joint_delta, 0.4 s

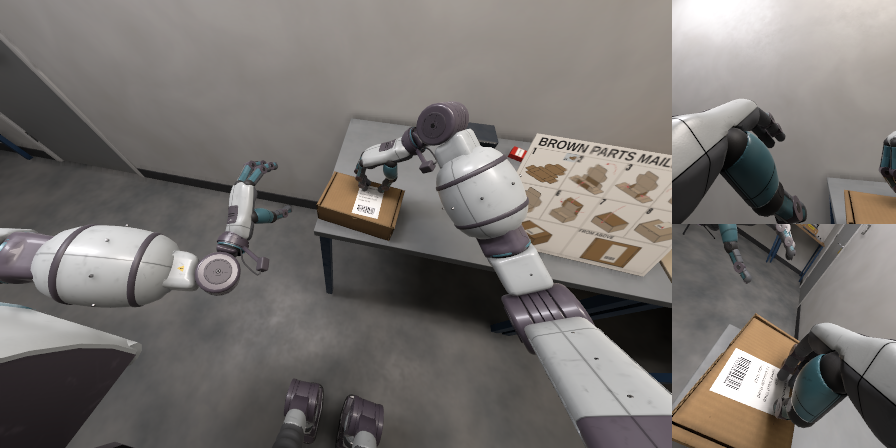R joints 66 21 -37 102 63 -88 -31, 676 13 874, 1 -2 -100, 16 99 -2, 26, tips 18 35 153, 30 83 155, 6 80 154. L joints 70 76 -97 138 -60 -79 145, 553 258 932, 85 -29 -43, -52 -43 -74, 97, tips 21 1 153, 30 -116 155, 5 -116 154. Torso joints 439. Base. Camera 201 17 1380, 53 13 -84, 23 -97 0

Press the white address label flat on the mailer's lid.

R493515493525487487516498t503500500i500496500m500500500 L500499500499500500500499t500500500i500501500m500501500 B500500500
